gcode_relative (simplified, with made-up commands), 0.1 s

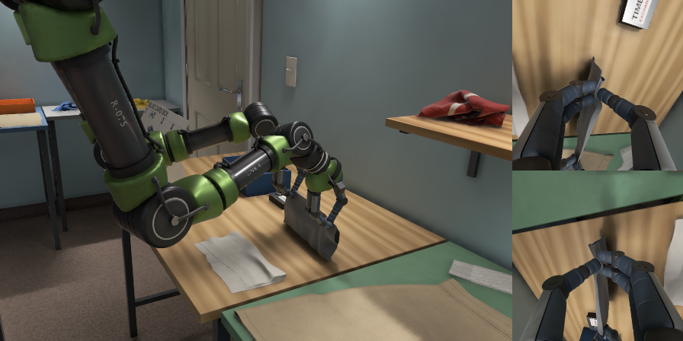R 639 -100 108, 21 -2 -98, -97 10 -21, 0, tips 0 -4 141, 12 8 145, -12 8 145. L 661 92 110, 18 1 -98, 98 7 18, 0, tips 0 7 142, 12 -9 145, -12 -10 145. Base. Camera 22 -824 537, 47 82 -32, 87 -49 3

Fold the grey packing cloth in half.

T1 G91 G1 X-5.7 Y0.2 Z-6.3 A-0.1 B-1.0 C0.0 S0.0
T2 G91 G1 X-6.1 Y0.3 Z-6.2 A0.0 B-1.4 C-0.1 S0.0
